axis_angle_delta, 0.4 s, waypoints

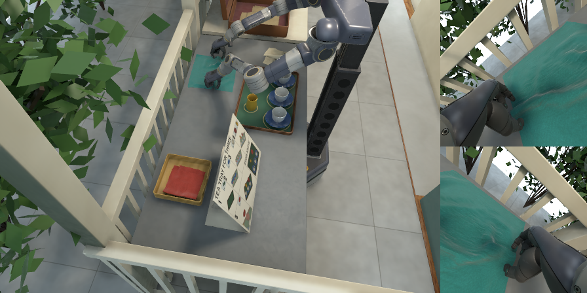R 598 -184 15, 1 0 -100, 100 1 1, 23, tips 15 19 124, 16 71 125, 6 43 69, -10 40 62, -21 40 56. L 583 77 15, 0 0 -100, -100 -1 0, 26, tips 15 -18 124, 15 -75 125, 6 -43 71, -9 -40 62, -21 -39 56. Base. Camera 313 1353 1270, 10 -56 -82, -98 -17 0

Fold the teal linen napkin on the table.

right position: 0.3 -0.1 -0.2; rotation: -0.20 -0.98 0.07 0.3; gripper: 2.5; thumb: 0.0 -0.2 0.1; index: -0.1 0.4 0.1; middle: 0.0 0.0 0.4; ring: 0.0 0.0 0.0; little: 0.1 0.0 0.0
left position: 0.3 0.0 -0.2; rotation: 0.69 -0.72 -0.08 0.1; gripper: 3.0; thumb: 0.0 0.2 0.0; index: 0.0 -0.3 0.0; middle: 0.0 0.0 0.3; ring: 0.0 0.0 0.3; little: 0.0 0.0 0.3
base: 0.0 0.0 0.0
